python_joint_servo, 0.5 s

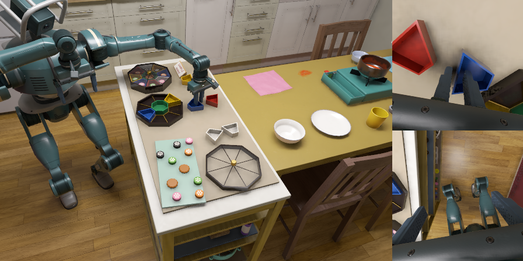R joints 125 11 -88 92 -55 97 -97, 352 21 254, 0 0 -100, 0 -100 0, 110. L joints 87 78 -83 81 89 -94 3, 434 532 42, 0 0 -100, 0 -100 0, 20. Torso joints 259. Base. Camera 1279 -212 937, -54 47 -70, 62 78 5
right.servo_j([2.189, 0.200, -1.537, 1.601, -0.956, 1.696, -1.689])
right.gripper.move(0.110)
left.servo_j([1.519, 1.360, -1.455, 1.415, 1.547, -1.635, 0.058])
left.gripper.move(0.020)
torso.move(0.259)
base.move(0.000, 0.000, 0.000)

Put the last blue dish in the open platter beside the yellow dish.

left.servo_j([1.518, 1.359, -1.455, 1.413, 1.547, -1.635, 0.058])
left.gripper.move(0.000)
